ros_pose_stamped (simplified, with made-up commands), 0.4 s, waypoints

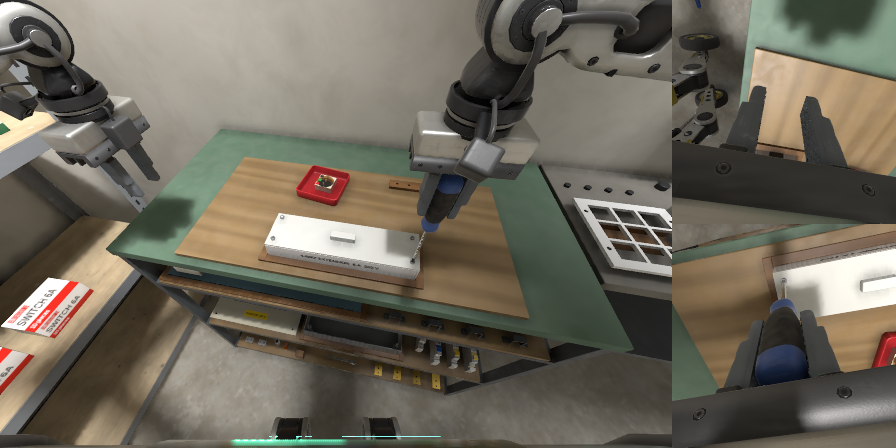R 350 -141 204, 0 0 -100, 16 99 0, 29. L 444 335 169, 0 0 -100, 98 -20 0, 32. Base. Head 0 50. Camera 116 0 449, 64 0 -77, 0 -100 0
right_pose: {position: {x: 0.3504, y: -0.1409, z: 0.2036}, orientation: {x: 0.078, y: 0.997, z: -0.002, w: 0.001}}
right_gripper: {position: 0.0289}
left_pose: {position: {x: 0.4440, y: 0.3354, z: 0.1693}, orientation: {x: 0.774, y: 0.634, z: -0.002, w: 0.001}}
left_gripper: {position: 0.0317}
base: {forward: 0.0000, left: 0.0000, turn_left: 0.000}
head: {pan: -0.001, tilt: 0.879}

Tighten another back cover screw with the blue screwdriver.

right_pose: {position: {x: 0.3505, y: -0.1410, z: 0.2076}, orientation: {x: 0.069, y: 0.998, z: -0.002, w: 0.001}}
right_gripper: {position: 0.0000}
left_pose: {position: {x: 0.4444, y: 0.3353, z: 0.1693}, orientation: {x: 0.774, y: 0.634, z: -0.002, w: 0.001}}
head: {pan: 0.000, tilt: 0.878}
